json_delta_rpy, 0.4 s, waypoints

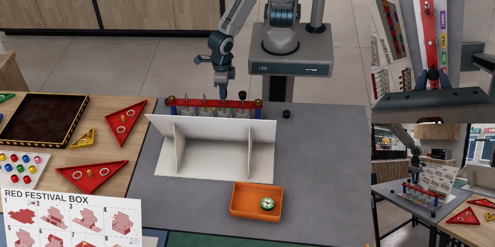R 456 -197 149, 0 0 -100, -100 -2 0, 28. Base. Camera 1677 3 1202, -69 -20 -69, -19 98 -10

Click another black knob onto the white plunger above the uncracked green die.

{"arm": {"position": {"x": 0.1, "y": 0.0, "z": -7.8}, "rotation": {"roll": -0.2, "pitch": 0.1, "yaw": 0.4}, "grip": 0.00}, "base": {"forward": 0.0, "left": -0.1, "turn_left": 0.0}}
